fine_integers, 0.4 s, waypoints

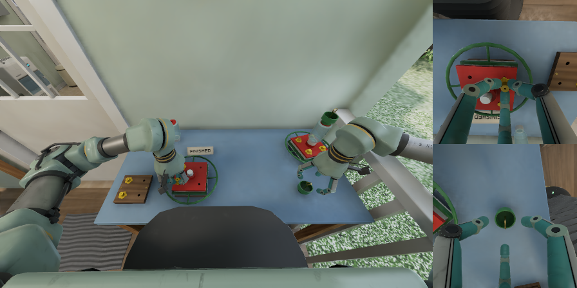R 362 -368 93, 0 0 -100, -63 78 0, 65, tips 0 -40 147, 35 20 147, -35 20 147. L 364 139 103, 1 -1 -100, -51 86 -2, 13, tips 0 14 146, 13 -8 147, -13 -7 147. Base. Camera 104 -3 598, 66 -1 -75, -1 -100 0
36152,-36824,9321,-10407,29640,52,6488,0,-4027,14680,3491,2040,14664,-3512,2040,14673,36445,13874,10310,-8321,30238,-256,1317,0,1393,14641,1280,-791,14724,-1292,-716,14723,0,0,0

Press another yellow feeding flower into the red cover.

36152,-36780,9339,-10408,29640,41,6494,0,-4068,14686,3519,2010,14657,-3543,2065,14665,36429,13636,9990,-8252,30280,-397,0,0,293,14092,-197,118,13797,148,108,13844,14,-2,-3
